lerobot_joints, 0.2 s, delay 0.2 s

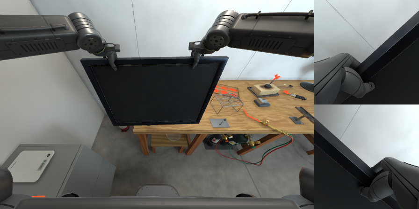R joints 126 41 -118 97 81 -58 59, 613 -171 1337, 9 1 -100, 99 4 9, 4, tips 13 29 103, 18 46 105, 3 45 105, -11 47 101, -23 52 91. L joints 128 44 -120 101 79 -60 62, 601 198 1333, 9 1 -100, -100 -3 -9, 4, tips 12 -29 103, 17 -45 105, 3 -46 105, -11 -46 102, -24 -50 92. Torso joints 924. Base. Head 0 49. Camera 139 0 1591, 66 0 -75, 0 -100 0
{"right_j1.pos": 126.2, "right_j2.pos": 40.7, "right_j3.pos": -117.7, "right_j4.pos": 97.4, "right_j5.pos": 80.7, "right_j6.pos": -57.8, "right_j7.pos": 58.7, "right_grip.pos": 5, "right_thumb_x.pos": 13.3, "right_thumb_y.pos": 29.0, "right_thumb_z.pos": 103.4, "right_index_x.pos": 17.5, "right_index_y.pos": 45.6, "right_index_z.pos": 105.0, "right_middle_x.pos": 3.2, "right_middle_y.pos": 45.4, "right_middle_z.pos": 104.9, "right_ring_x.pos": -10.8, "right_ring_y.pos": 46.7, "right_ring_z.pos": 101.2, "right_little_x.pos": -23.0, "right_little_y.pos": 52.1, "right_little_z.pos": 91.0, "left_j1.pos": 128.5, "left_j2.pos": 44.1, "left_j3.pos": -120.2, "left_j4.pos": 100.8, "left_j5.pos": 79.1, "left_j6.pos": -59.6, "left_j7.pos": 62.0, "left_grip.pos": 5, "left_thumb_x.pos": 12.3, "left_thumb_y.pos": -28.9, "left_thumb_z.pos": 103.4, "left_index_x.pos": 17.2, "left_index_y.pos": -44.9, "left_index_z.pos": 105.3, "left_middle_x.pos": 2.7, "left_middle_y.pos": -45.5, "left_middle_z.pos": 104.6, "left_ring_x.pos": -10.7, "left_ring_y.pos": -46.0, "left_ring_z.pos": 102.3, "left_little_x.pos": -23.9, "left_little_y.pos": -50.3, "left_little_z.pos": 91.6, "t1.pos": 924.4, "forward.pos": 0.0, "left.pos": 0.0, "turn_left.pos": 0.0, "pan.pos": 0.1, "tilt.pos": 48.6}

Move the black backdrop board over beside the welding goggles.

{"right_j1.pos": 123.6, "right_j2.pos": 40.8, "right_j3.pos": -119.7, "right_j4.pos": 99.3, "right_j5.pos": 76.1, "right_j6.pos": -55.4, "right_j7.pos": 63.2, "right_grip.pos": 0, "right_thumb_x.pos": 17.9, "right_thumb_y.pos": 59.2, "right_thumb_z.pos": 89.2, "right_index_x.pos": 16.3, "right_index_y.pos": 26.7, "right_index_z.pos": 95.2, "right_middle_x.pos": 4.7, "right_middle_y.pos": 28.6, "right_middle_z.pos": 93.1, "right_ring_x.pos": -10.1, "right_ring_y.pos": 42.0, "right_ring_z.pos": 99.3, "right_little_x.pos": -22.8, "right_little_y.pos": 50.1, "right_little_z.pos": 90.7, "left_j1.pos": 125.7, "left_j2.pos": 44.2, "left_j3.pos": -122.1, "left_j4.pos": 103.1, "left_j5.pos": 73.2, "left_j6.pos": -57.5, "left_j7.pos": 67.1, "left_grip.pos": 0, "left_thumb_x.pos": 15.9, "left_thumb_y.pos": -58.7, "left_thumb_z.pos": 89.2, "left_index_x.pos": 15.8, "left_index_y.pos": -24.2, "left_index_z.pos": 94.0, "left_middle_x.pos": 4.1, "left_middle_y.pos": -36.9, "left_middle_z.pos": 100.4, "left_ring_x.pos": -9.9, "left_ring_y.pos": -38.4, "left_ring_z.pos": 98.8, "left_little_x.pos": -22.8, "left_little_y.pos": -45.2, "left_little_z.pos": 90.1, "t1.pos": 924.9, "forward.pos": 0.1, "left.pos": 0.2, "turn_left.pos": 0.0, "pan.pos": 0.1, "tilt.pos": 48.6}
